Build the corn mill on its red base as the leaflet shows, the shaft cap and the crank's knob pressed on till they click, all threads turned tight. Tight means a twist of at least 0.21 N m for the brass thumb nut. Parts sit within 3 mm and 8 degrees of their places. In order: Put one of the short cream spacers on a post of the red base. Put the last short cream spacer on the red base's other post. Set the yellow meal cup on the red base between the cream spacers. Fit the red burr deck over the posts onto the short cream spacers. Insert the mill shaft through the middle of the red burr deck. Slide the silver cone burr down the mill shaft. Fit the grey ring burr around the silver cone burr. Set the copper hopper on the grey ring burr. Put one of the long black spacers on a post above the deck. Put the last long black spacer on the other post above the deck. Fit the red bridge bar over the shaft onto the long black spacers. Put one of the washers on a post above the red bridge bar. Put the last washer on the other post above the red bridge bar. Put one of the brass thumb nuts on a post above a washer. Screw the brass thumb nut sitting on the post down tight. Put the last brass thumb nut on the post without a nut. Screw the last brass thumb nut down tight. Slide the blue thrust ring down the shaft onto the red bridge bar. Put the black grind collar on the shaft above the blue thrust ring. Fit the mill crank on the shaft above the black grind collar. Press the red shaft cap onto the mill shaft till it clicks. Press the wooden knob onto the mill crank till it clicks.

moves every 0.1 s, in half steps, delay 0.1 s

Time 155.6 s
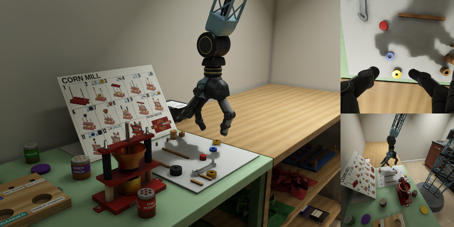C517 R538588507500600500426500567062t500450676i530621660m500535678r470622659e572416462

R525536531t500512500m500497500
R509522514t500511500
R503508503t500508498i500502498m500486496r500501499
Rt500501500i500503497m500499500r500503497
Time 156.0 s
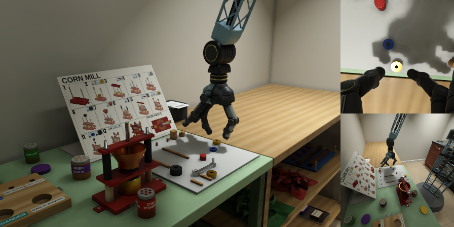C517 R542594512500600500426500567046t500463676i530621660m500531678r470622659e576424467

R499500498500500500500t500502500m500503501r500503497
Ri500505496r500504496
Rr500505496
R500508500
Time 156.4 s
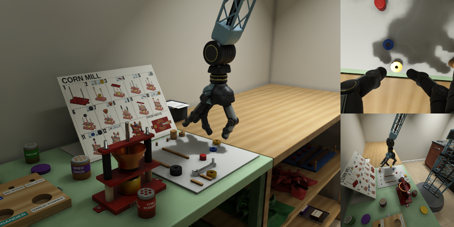C517 R542594512500600500426500567043t500465675i530623659m500531678r470621660e576424467

R501524497i500501499r500503497
R501536497
R499536498
R499526498
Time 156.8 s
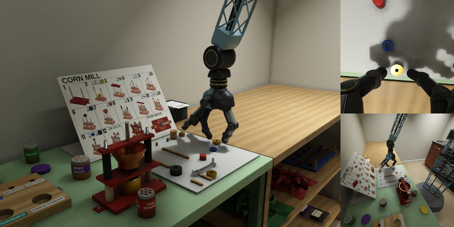C517 R542599512500600500426500567043t500466675i530625657m500531678r470625656e576427467

R500512500
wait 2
Rt500503500m500497500
Rt500504500m500496500
hold
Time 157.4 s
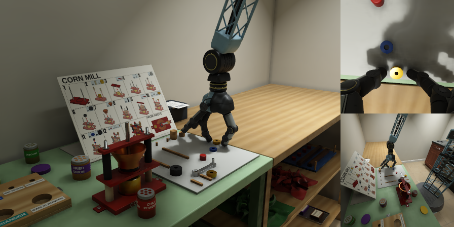C517 R542601512500600500426500567041t500466675i530625657m500531678r470625656e575430468

Rt500504500m500496500
Rt500504500m500496500
Rm500496500
Rt500504500m500496500
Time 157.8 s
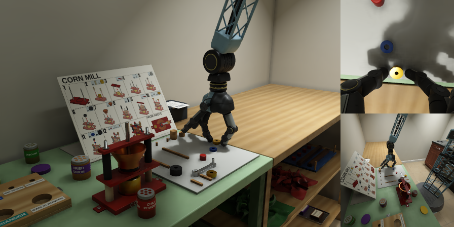C517 R542601512500600500426500567033t500470675i530625657m500526678r470625656e575430468

Rt500504500m500496500
Rm500496500
Rt500504500m500496500
Rt500500501m500499500
Rt500505498i500497502m500492497r500496503
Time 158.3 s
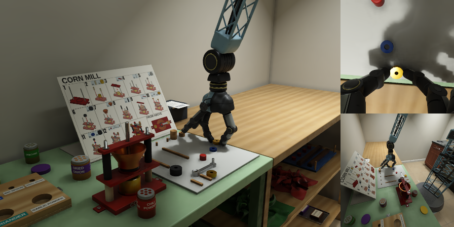C517 R542601512500600500426500567026t500473676i530625657m500522678r470625656e575430468

Rt500510497i500494505m500484494r500493506
Rt500514495i500493506m500479492r500493506
R500492500i500492506m500481492r500492506
R499476498t500515495i500492506m500481492r500492506
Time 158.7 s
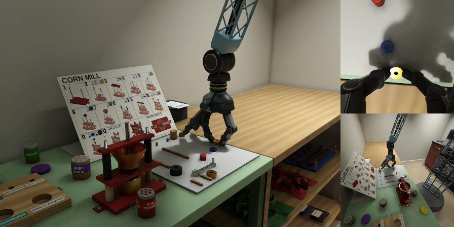C517 R542601512500600500426500567022t500474675i530618662m500519677r470618662e575430468

R489456489501498502500i500492506r500492506
R474444469500494500500i500492505r500492505
R456444446500490500500i500492505r500492505
R443450432500488500500i500492505r500492505
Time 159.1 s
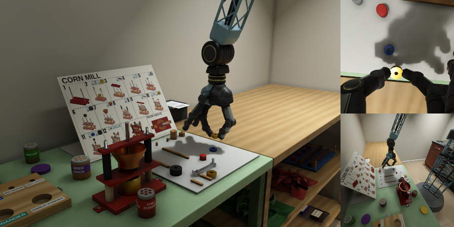C517 R539592508500600500424500565022t500474675i530608670m500519677r470608669e574423466

R435454424500486500500i500492505r500492505e458448462
R435454422499486498500r500492504
R435454422499486498500
R432454421498486501500
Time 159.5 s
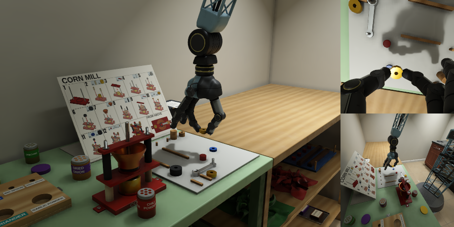C517 R527583493500600501418500558022t500474675i530600675m500519677r470598675e565412458

R432454421498486501500r500497501
R435454422498486501500
R435454422499488498500
R435454422499488498500
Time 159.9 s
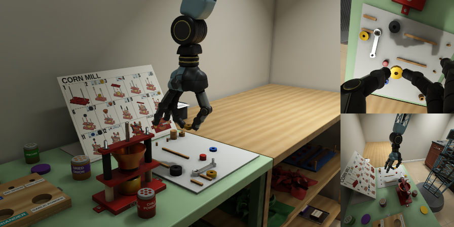C517 R513574478499600500413499549022t500474675i530599675m500519677r470595676e556402448

R435454422500486500500
R435454424500486500500
R435454424498486501500
R433454423498486501500
